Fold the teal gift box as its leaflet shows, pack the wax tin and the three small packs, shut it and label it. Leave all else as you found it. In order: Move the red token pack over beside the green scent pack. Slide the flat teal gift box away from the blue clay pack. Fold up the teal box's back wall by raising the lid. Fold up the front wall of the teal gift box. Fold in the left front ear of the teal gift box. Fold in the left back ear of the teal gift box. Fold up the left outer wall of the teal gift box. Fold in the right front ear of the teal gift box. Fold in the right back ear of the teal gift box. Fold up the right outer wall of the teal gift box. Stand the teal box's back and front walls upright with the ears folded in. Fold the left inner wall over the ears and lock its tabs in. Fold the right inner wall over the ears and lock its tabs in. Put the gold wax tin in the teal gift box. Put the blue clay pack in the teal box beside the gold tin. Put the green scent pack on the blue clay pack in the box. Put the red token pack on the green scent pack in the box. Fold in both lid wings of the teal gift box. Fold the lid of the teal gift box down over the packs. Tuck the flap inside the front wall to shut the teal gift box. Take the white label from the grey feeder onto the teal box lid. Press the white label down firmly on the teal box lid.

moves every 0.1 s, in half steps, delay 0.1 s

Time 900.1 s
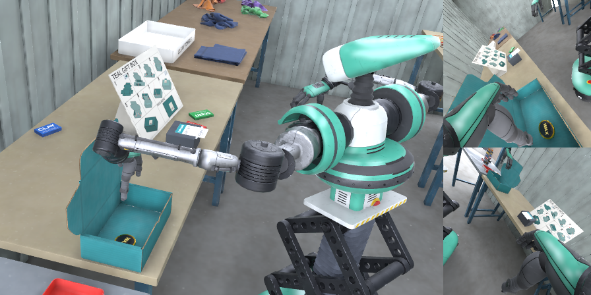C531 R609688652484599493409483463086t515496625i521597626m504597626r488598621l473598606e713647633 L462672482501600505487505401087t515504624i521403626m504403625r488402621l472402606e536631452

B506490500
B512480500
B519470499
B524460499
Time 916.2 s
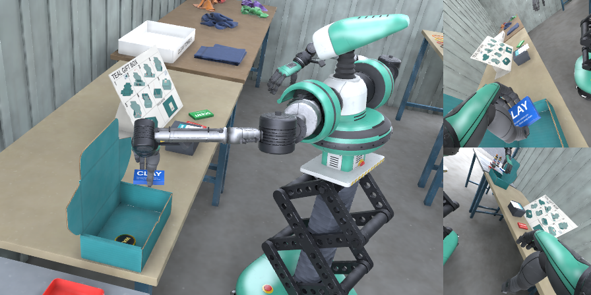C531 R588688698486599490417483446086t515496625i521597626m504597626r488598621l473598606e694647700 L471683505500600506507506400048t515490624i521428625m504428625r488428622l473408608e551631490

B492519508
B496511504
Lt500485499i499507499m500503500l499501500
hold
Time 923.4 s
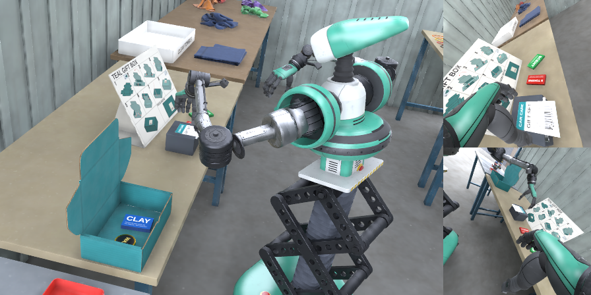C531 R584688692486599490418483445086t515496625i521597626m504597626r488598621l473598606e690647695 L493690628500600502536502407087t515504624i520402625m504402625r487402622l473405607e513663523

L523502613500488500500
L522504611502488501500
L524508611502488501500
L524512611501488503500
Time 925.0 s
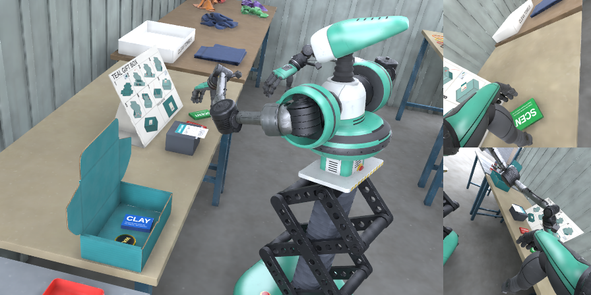C531 R584688692486599490418483445086t515496625i521597626m504597626r488598621l473598606e690647695 L507711696499600502559502419087t515504624i521402625m504402625r487402622l473405607e525671590

hold
L498504499t500496500i500504500m500503500r500503500l499504502
L494522504t500494500i500507500m500505500r500505500l499506502
L491542509498500499500t500494500m500505500r500505500l500506502
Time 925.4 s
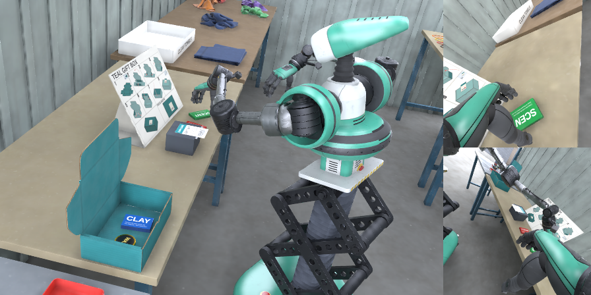C531 R584688692486599490418483445086t515496625i521597626m504597626r488598621l473598606e690647695 L507712696499600502559502419083t515502624i520405625m504404625r487403622l473408608e525671590

L494550508t500494500i501507500m500505500r500505500l500505501
L498546504t500494500i501507500m500505500r500505500l500501499
L500528500t500494500i500507500m500505500r500505500l499499499
Lt500495500i500506500m500505500r500505500l499497498
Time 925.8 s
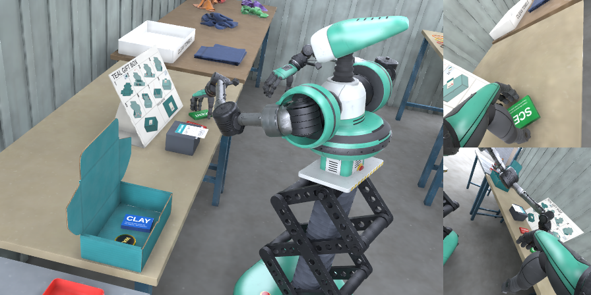C531 R584688692486599490418483445086t515496625i521597626m504597626r488598621l473598606e690647695 L506721698499600501558501419067t515495624i521415625m504411625r487411621l474417611e528674592

Lt500494500i500506500m500505500r500505500l499497498
Lt500494500i500506500m500505500r500505500l499497498
Li500505500m500505500r500505500l499492498
Lt500494500i500505500m500505500r500505500
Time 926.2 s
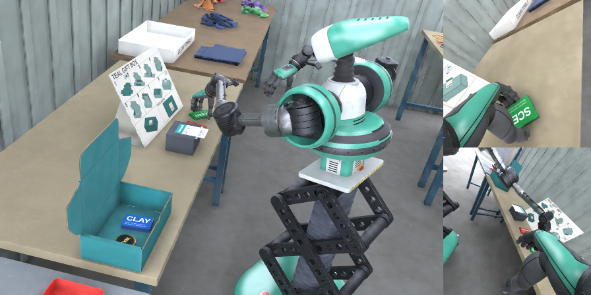C531 R585688692486599490418483445086t515496625i521597626m504597626r488598621l473598606e690647695 L506721697499600501559501419059t515493624i521421625m504416625r487416621l473418611e528674592

Lt500494500i500505500m500505500r500505500
Lt500494500m500505500r500505500
Lt500499500i500499500m500505500r500505500
Lm500505500r500505500
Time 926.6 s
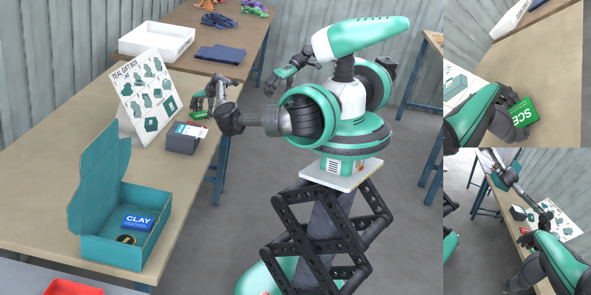C531 R585688692486599490418483445086t515496625i521597626m504597626r488598621l473598606e690647695 L506721697499600501559501419054t515491624i521424625m504422625r487422622l472410609e528674592

Lm500505500r500505500
Lt501495500i500501500m500499500r500501500
Lt501490500i500504500m500500499
Lt501484500i500506500m500501500r500501500
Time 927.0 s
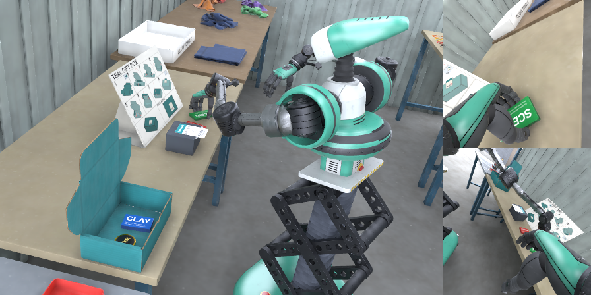C531 R584688692486599490418483445086t515496625i521597626m504597626r488598621l473598606e690647695 L506721698499600501559501419053t515492624i521423625m504424625r487425622l472410609e528674592

Lt501484499i500506499m500503499
Lt500484499i500507499m500504500
Lm500505499
Lr500503499
Lm500504499
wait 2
L498480499502498501500e490488497
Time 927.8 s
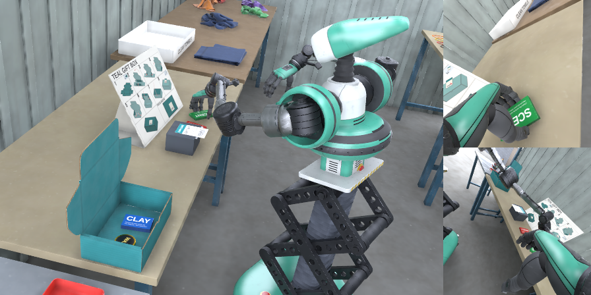C531 R585688692486599490418483445086t515496625i521597626m504597626r488598621l473598606e690647695 L506721697499600501559501419051t515490624i521425625m504424625r487425621l472410609e528674592

L498456499
L499420502
L499404497
L496400485502502501500
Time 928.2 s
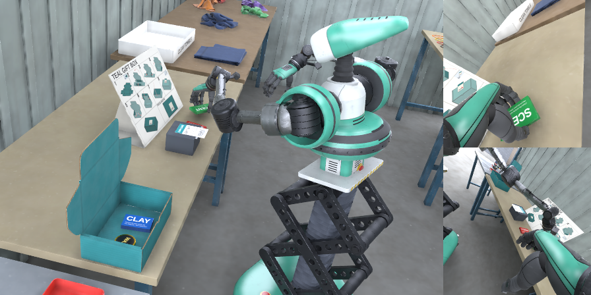C531 R584688692486599490418483445086t515496625i521597626m504597626r488598621l473598606e690647695 L506708698499600502559502419050t515490624i521425625m504424625r487424621l472410609e525669592

L490418466500504500500
L482442440500506500500
L473460418498510499500e454498425
L470476401498512499500e454504407
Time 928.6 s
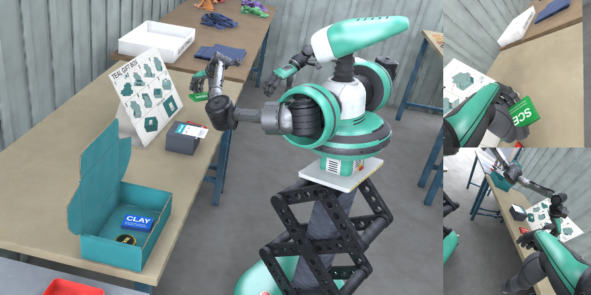C531 R584688692486599490418483445086t515496625i521597626m504597626r488598621l473598606e690647695 L503695687499600502556503417050t515490624i521425625m504424625r487424621l472410609e518667582

L467484393498512499500e460506399
L468488391498512499500e469506394
L466488391498512499500
L469488390498514499500
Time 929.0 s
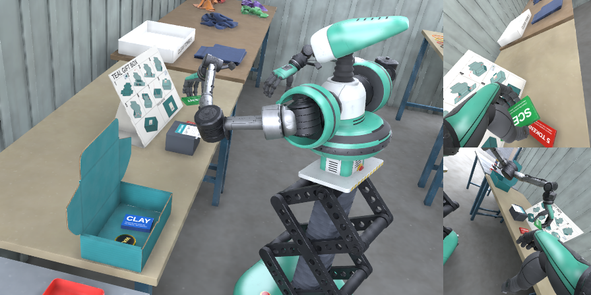C531 R584688692486599490418483445086t515496625i521597626m504597626r488598621l473598606e690647695 L497692668498600502550503413050t515490624i521425625m504424625r487424621l472410609e512667566

L471490389499514497500
L473494390499512497500
L476496389498512499500
L477498387500512500500t499485498i499507499r501502500
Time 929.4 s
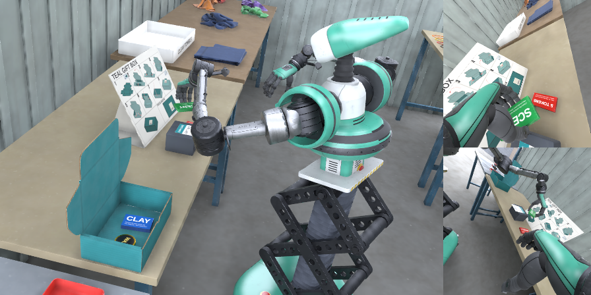C531 R584688692486599490418483445086t515496625i521597626m504597626r488598621l473598606e690647695 L491690646499600502542502409050t515490624i521425625m504424625r487424621l472410609e510667544

L478498388500512500500
L478498388499512497500
L478498388499514497500
L478498388498514499500
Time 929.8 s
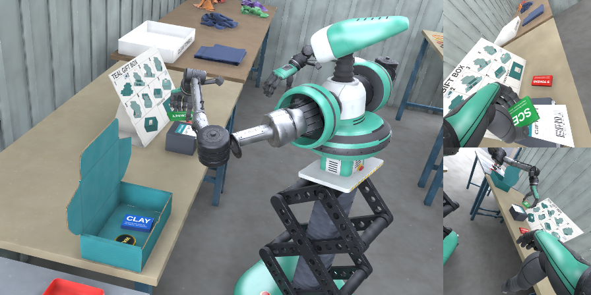C531 R584688692486599490418483445086t515496625i521597626m504597626r488598621l473598606e690647695 L487689623499600502534503406050t514489624i521425625m504424625r488424622l472410609e514662522

L480498389498512499500
L483498388498512499500
L486500387501512498500
L490500387501512498500e564414435
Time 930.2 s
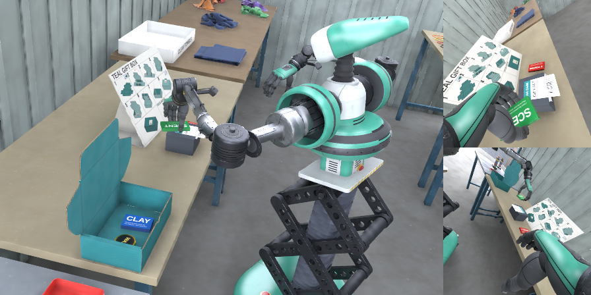C531 R584688692486599490418483445086t515496625i521597626m504597626r488598621l473598606e690647695 L483689600499600502525502403050t514489624i521425625m504424625r488424622l472410609e523649502

L493500386500512500500
L492498387500512500500
L492500387498512499500
L492500387499512497500
